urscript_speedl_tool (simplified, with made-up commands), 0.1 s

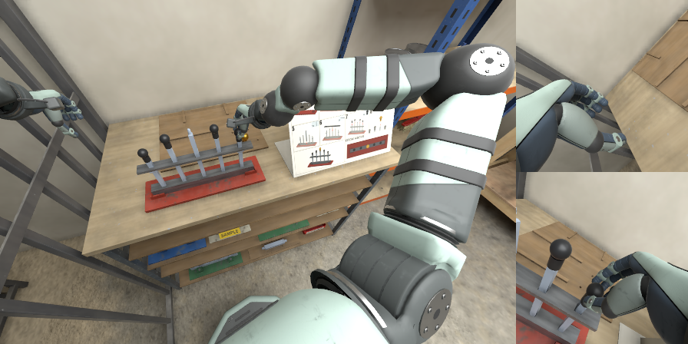R -57 376 446, -35 93 7, -24 -16 96, 18, tips 13 23 105, 18 54 106, 3 54 105, -10 47 102. L -438 302 384, 0 99 16, 31 15 -94, 46, tips 13 -10 104, 18 -68 105, 3 -68 105, -11 -69 102. Base. Head -30 52. Camera 574, 0 78 62, 100 0 0

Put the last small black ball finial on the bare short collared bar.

right: speedl(in_tool([-0.006, 0.000, 0.005, 0.00, 0.00, 0.00]), a=5)
right: rq_move(245)
right: set_thumb([0.000, 0.000, 0.000])
right: set_index([0.000, 0.000, 0.000])
right: set_middle([0.000, 0.000, 0.000])
right: set_ring([0.000, 0.000, 0.000])
left: speedl(in_tool([0.000, 0.000, 0.000, 0.00, 0.00, 0.00]), a=5)
left: rq_move(111)
left: set_thumb([0.000, 0.000, 0.000])
left: set_index([0.000, 0.000, 0.000])
left: set_middle([0.000, 0.000, 0.000])
left: set_ring([0.000, 0.000, 0.000])
set_base([0.000, 0.000, 0.00])
set_head([0.00, 0.00])
